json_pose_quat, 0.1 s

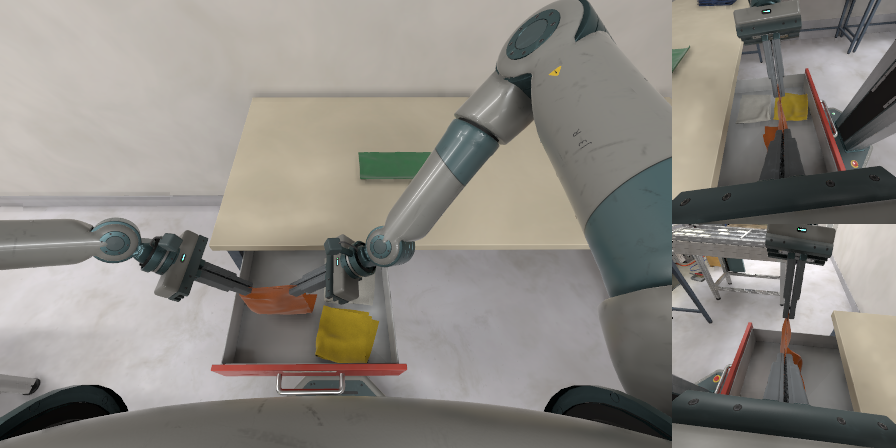R 370 92 901, -4 73 -68, 100 0 -7, 3. L 369 208 908, -5 -68 -73, -100 0 7, 3. Base. Head 0 55. Camera 127 2 1510, 57 0 -82, 0 -100 0
{"right": {"position": [0.370, 0.092, 0.901], "rotation": [0.302, -0.659, -0.638, -0.260], "gripper": 0.003}, "left": {"position": [0.369, 0.208, 0.908], "rotation": [0.280, 0.667, -0.648, 0.238], "gripper": 0.003}, "base": [0.000, 0.000, 0.000], "head": [0.001, 0.959]}

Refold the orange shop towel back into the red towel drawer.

{"right": {"position": [0.341, 0.092, 0.882], "rotation": [0.312, -0.662, -0.632, -0.254], "gripper": 0.000}, "left": {"position": [0.341, 0.209, 0.890], "rotation": [0.287, 0.670, -0.645, 0.229], "gripper": 0.000}}
